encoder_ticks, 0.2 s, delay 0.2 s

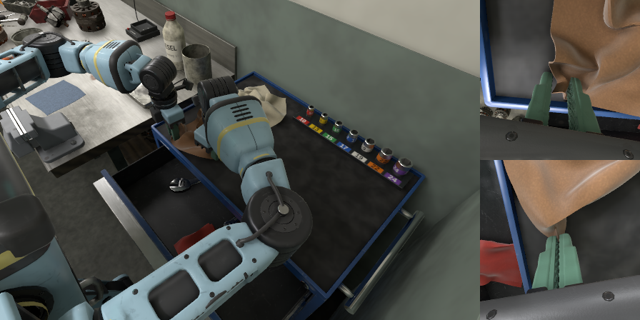R joints 95 11 -83 82 84 -90 -27, 478 11 188, -2 8 -100, 99 14 0, 2. L joints 91 41 -84 105 80 -90 56, 453 186 155, 1 0 -100, -12 -99 0, 18. Torso joints 496. Base. Camera 188 -381 761, 44 45 -78, 73 -69 1
3126,2170,1102,2982,3002,1021,1739,2,3079,2516,1090,3243,2963,1026,2689,18,496,0,0,2048

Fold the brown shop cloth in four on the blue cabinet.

3127,2169,1102,2982,3002,1021,1739,0,3077,2518,1088,3245,2960,1028,2691,13,496,0,0,2048
